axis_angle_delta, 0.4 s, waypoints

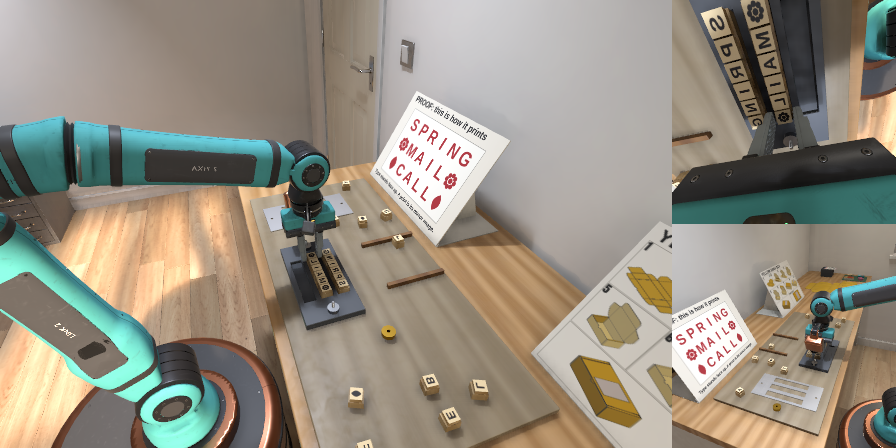R 411 149 870, 0 0 -100, -97 -24 0, 26. Camera 424 -503 1419, 6 81 -58, 100 -9 -2

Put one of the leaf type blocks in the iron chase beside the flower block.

position: 3.0 2.9 3.0; rotation: 0.00 0.00 1.00 16.5; gripper: 2.9
